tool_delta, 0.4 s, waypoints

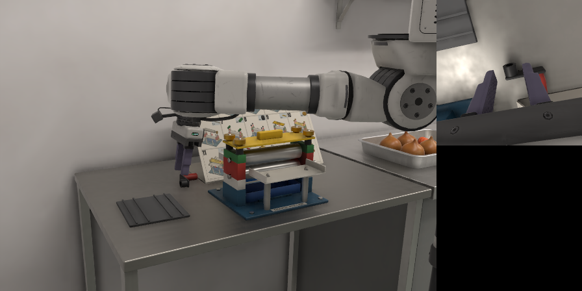R -99 345 1087, -15 99 -7, -43 0 90, 37. Base. Camera 400, 0 25 97, 100 0 0

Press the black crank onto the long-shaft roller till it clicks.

R493499538500500500500 B500500500
